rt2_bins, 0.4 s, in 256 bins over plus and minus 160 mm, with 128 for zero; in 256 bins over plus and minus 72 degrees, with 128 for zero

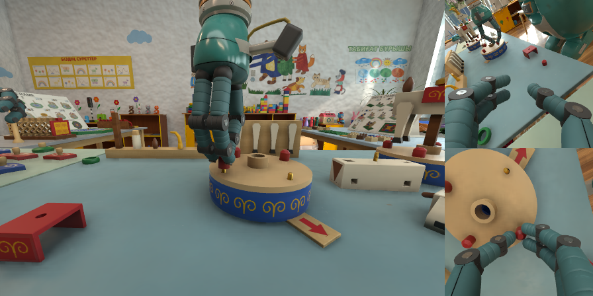R 386 30 79, 0 0 -100, -94 34 0, 7, tips 0 -13 145, 12 11 147, -12 12 146. L 411 444 121, -24 -90 -36, -82 39 -42, 22, tips 0 20 145, 12 -19 146, -12 -19 147. Base. Head 6 12. Camera 178 10 125, 97 11 -21, 11 -99 0

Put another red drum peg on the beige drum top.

0 128 128 127 128 128 128 255 128 131 127 128 126 127 128 126 127 128 128 128 128 128 128 210 128 128 128 128 128 128 128 128 128 128 128 128 128 128
